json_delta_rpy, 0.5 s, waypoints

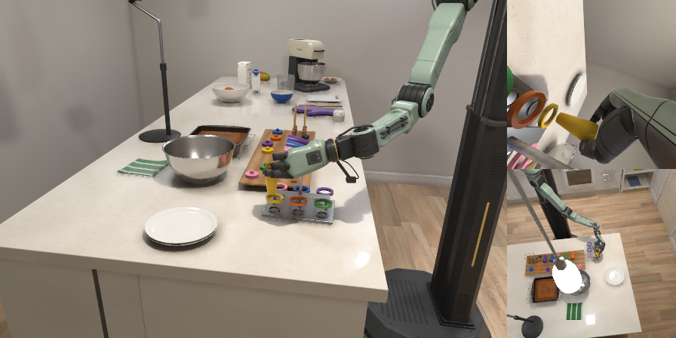R 623 492 149, 78 -52 -35, 56 83 -1, 20, tips 21 30 149, 20 84 150, 8 54 75, -14 52 67. Base. Camera 496 1556 588, 16 -91 -38, -98 -17 0

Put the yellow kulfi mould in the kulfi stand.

{"arm": {"position": {"x": -9.5, "y": -1.1, "z": -4.7}, "rotation": {"roll": -0.1, "pitch": 0.1, "yaw": 0.0}, "grip": 0.04, "thumb": {"thumb_x": 1.1, "thumb_y": 12.4, "thumb_z": -2.4}, "index": {"index_x": 2.3, "index_y": -12.8, "index_z": -3.2}, "middle": {"middle_x": 0.0, "middle_y": -0.8, "middle_z": 0.6}, "ring": {"ring_x": 0.0, "ring_y": 0.1, "ring_z": 0.0}}, "base": {"forward": 0.1, "left": 0.0, "turn_left": 0.0}}
